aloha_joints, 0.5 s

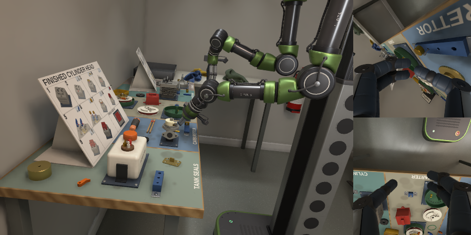R joints 11 -14 125 -37 -93 -119, 369 -347 178, 0 -1 -100, -17 98 -1, 55, tips 0 -36 146, 12 35 147, -12 36 147. L joints -18 -5 86 13 -47 -100, 469 -36 57, 10 -83 -54, 63 48 -62, 5, tips 0 12 129, 12 -10 131, -12 -10 131. Torso joints 797. Base. Camera 480 1009 426, 4 -94 -34, -99 -7 9
[-0.313, -0.087, 1.502, 0.229, -0.823, -1.752, 0.04, 0.000, 0.012, 0.129, 0.012, -0.010, 0.131, -0.012, -0.010, 0.131, 0.196, -0.241, 2.174, -0.648, -1.621, -2.081, 0.44, 0.000, -0.036, 0.146, 0.012, 0.035, 0.147, -0.012, 0.036, 0.147, 0.797, 0.000, 0.000, 0.000]

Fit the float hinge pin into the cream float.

[-0.301, -0.074, 1.440, 0.249, -0.779, -1.784, 0.00, 0.000, 0.007, 0.129, 0.012, -0.005, 0.131, -0.012, -0.005, 0.131, 0.196, -0.241, 2.174, -0.648, -1.621, -2.081, 0.44, 0.000, -0.037, 0.146, 0.012, 0.035, 0.147, -0.012, 0.035, 0.147, 0.797, 0.000, 0.000, 0.000]
